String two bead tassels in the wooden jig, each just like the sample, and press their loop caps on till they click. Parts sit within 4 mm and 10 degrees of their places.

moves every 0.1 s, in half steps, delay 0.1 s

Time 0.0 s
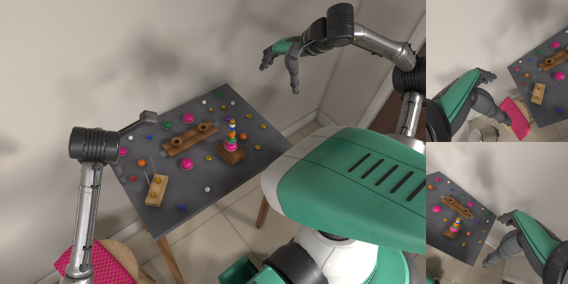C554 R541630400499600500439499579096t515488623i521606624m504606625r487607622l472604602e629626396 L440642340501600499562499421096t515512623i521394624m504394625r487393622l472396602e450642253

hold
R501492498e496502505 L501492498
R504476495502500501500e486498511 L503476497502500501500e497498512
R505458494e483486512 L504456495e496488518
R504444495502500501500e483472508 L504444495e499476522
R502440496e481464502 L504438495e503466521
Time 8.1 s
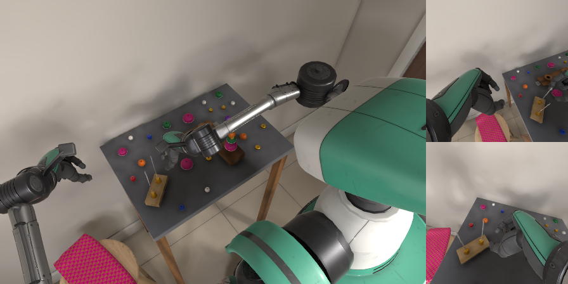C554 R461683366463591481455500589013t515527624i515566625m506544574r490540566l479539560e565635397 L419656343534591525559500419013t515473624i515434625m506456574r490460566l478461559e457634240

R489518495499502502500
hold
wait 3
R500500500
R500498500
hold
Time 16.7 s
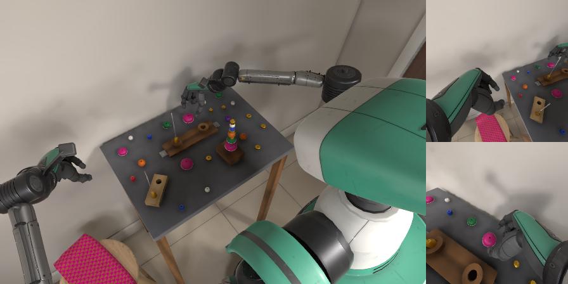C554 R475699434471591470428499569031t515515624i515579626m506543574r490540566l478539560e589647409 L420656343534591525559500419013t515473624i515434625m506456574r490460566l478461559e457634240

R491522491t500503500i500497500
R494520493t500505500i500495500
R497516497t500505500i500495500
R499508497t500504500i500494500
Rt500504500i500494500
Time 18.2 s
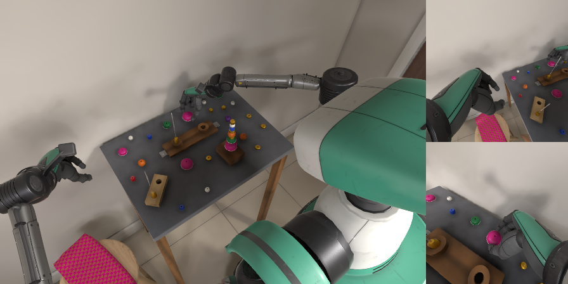C554 R473700431471591470427500569021t515521624i515570625m506543569r490540561l479540555e588648408 L420656343534591525559500419013t515473624i515434625m506456574r490460566l478461559e457634240

R484412444500490500500
R483406437500488500500
R483406437498490499500
R481408436500490500500
R482412439500490500500
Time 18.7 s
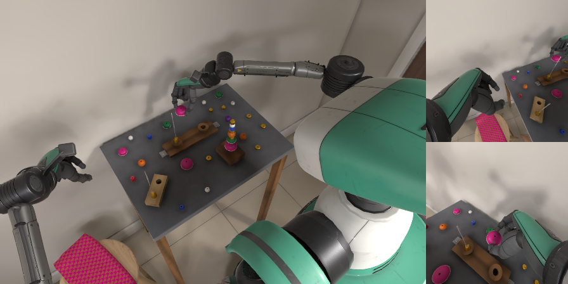C554 R469676416473591467422500563021t515521625i515570625m506543568r490541560l479540555e586636409 L420656343534591525559500419013t515473624i515434625m506456574r490460566l478461559e457634240

R484422444500490500500t500506499i500494499
R487434452498492499500t500505499i500495499
R490454460498492499500
R492472470500494500500
R494492480
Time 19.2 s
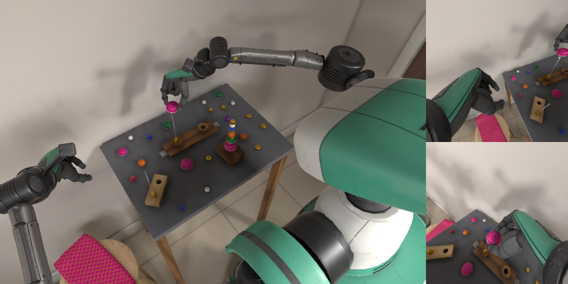C554 R466660404476591465418500557021t515521624i515570625m506543568r490541560l479540555e583630408 L420656343534591525559500419013t515473624i515434625m506456574r490460566l478461559e457634240

R498506490
R499510497
hold
hold
hold
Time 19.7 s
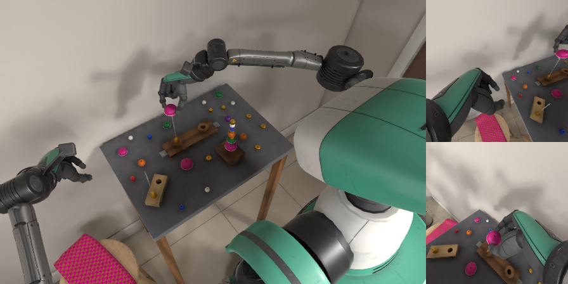C554 R465660401476591465417500556021t515521624i515570625m506543568r490541560l479540555e582630408 L420656343534591525559500419013t515473624i515434625m506456574r490460566l478461559e457634240

R503502499
R503506499
R503510499
R502510501
R500510500
R501510498
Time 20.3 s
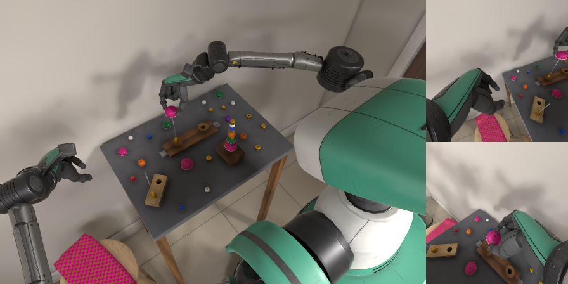C554 R465662401476591465417500556021t515521624i515570625m506543568r490541560l479540555e583631408 L420656343534591525559500419013t515473624i515434625m506456574r490460566l478461559e457634240

R501518498
R500526500
R500540500
R500550500
R503566499
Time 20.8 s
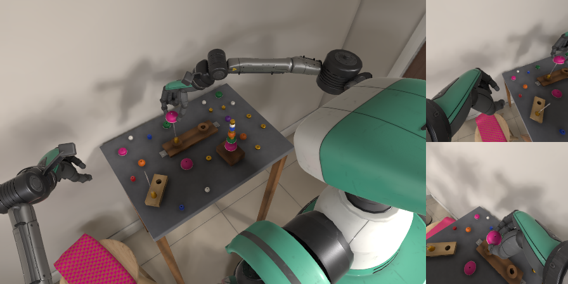C554 R465669401476591465417500556021t515521624i515570625m506543568r490541560l479540555e583634408 L420656343534591525559500419013t515473624i515434625m506456574r490460566l478461559e457634240

R501572498
R501574498
R500566500
R502556501
R500542500
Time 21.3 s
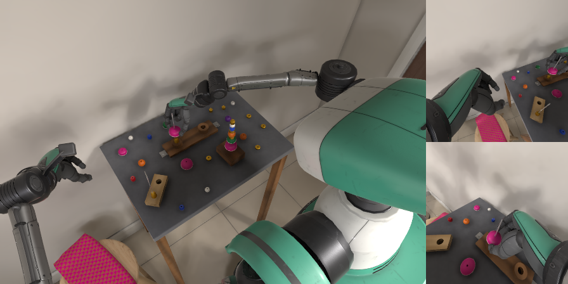C554 R465687401476591465417500556021t515521624i515570625m506543568r490541560l479540555e583641408 L420656343534591525559500419013t515473624i515434625m506456574r490460566l478461559e457634240

R501530498
R501522498t500504499i500497499
R502512501t500501500i500499500
Rt500499500i500501500
R500500500t500498500i500501500
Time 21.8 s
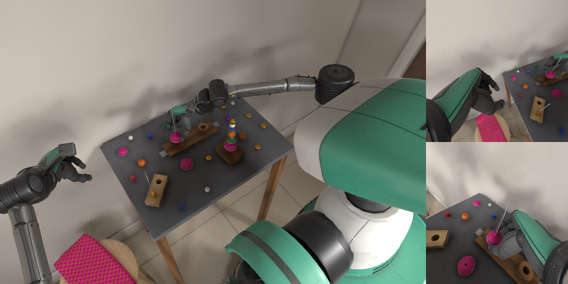C554 R465693401476591465417500556022t515520624i515571625m506543568r490541560l479540555e583645407 L420656343534591525559500419013t515473624i515434625m506456574r490460566l478461559e457634240

Rt500498500i500502500
Rt500497500i500502500
Rt500495500i500506500m500500501r500500501l500500501
Rt500496500i500506500m500500503r500500502l500500502
Rm500500505r500500503
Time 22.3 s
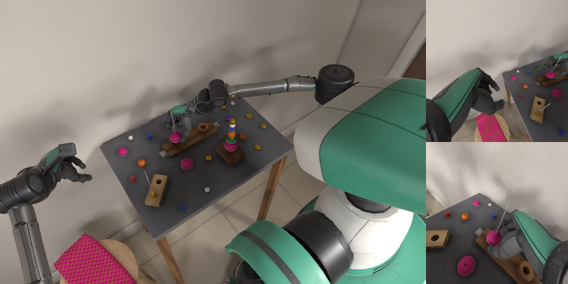C554 R465693401476591465417500556030t515515624i515577625m506543569r490541561l478540556e583645407 L420656343534591525559500419013t515473624i515434625m506456574r490460566l478461559e457634240

Rl500500502
R504494502m500500503r500500502l500500502
R508484506r500500502e508486506
R521472507500502500500t500506500i500495500r500499502l501499502
R540462503500506500500t500512500i500489500
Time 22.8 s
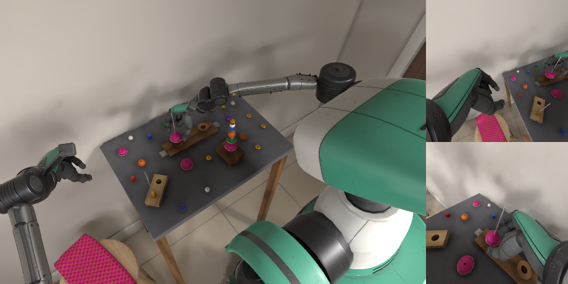C554 R466691401476591465417500556031t515515624i515578625m506543574r490541565l478540558e584644408 L419656343534591525559500419013t515473624i515434625m506456574r490460566l478461559e457634240

R553460494500508500500t500503500i500497500
R553466476500510500500t501506499i501494499m500500497r500501498l500500498
R539478454501510498500t500502500i500496500m500500501r500500501l500500501
R516488432501508498500t500503500m500500501r500500501l500500501
R490496416499506497500t500503500l500500501
